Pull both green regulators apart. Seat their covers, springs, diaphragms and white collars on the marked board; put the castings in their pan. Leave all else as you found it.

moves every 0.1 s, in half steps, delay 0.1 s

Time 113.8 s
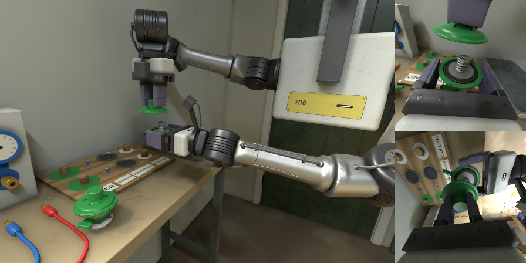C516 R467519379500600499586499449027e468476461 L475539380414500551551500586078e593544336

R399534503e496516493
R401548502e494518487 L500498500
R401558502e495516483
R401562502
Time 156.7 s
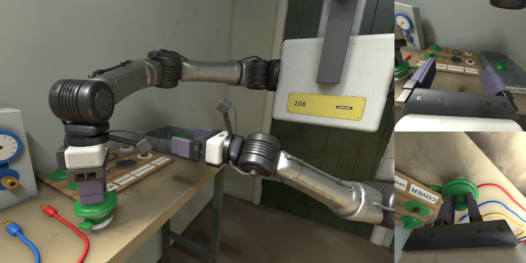C516 R451559334500600500529500404027e473496411 L493539369414500551551500586094e609567345

R500458500500492500500
R501442504500484500500
R510432520500476500500
R521440540500468500500
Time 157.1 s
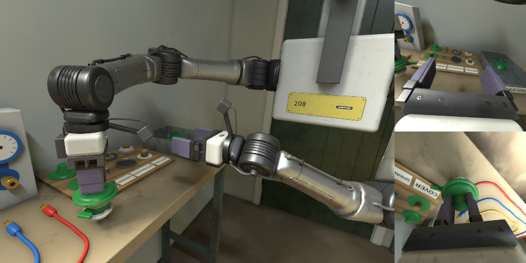C516 R451550335499600500536500407027e472491414 L493539369414500551551500586094e609567345

R534452563500464500500e476466573
R545464581501464498500
R551470590501464498500
R552474592502464499500
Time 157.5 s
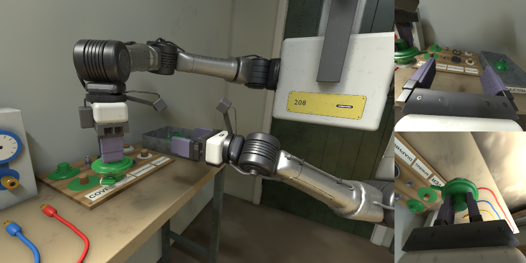C516 R459540348500600500558500419027e468486432 L493539369414500551551500586094e610566345

R552474592500464500500 L498500501
R552474592500464500500e495492595 L495500504
R551474588499464498500e499494587 L480500512
R545478581501468498500e502498576 L466498520
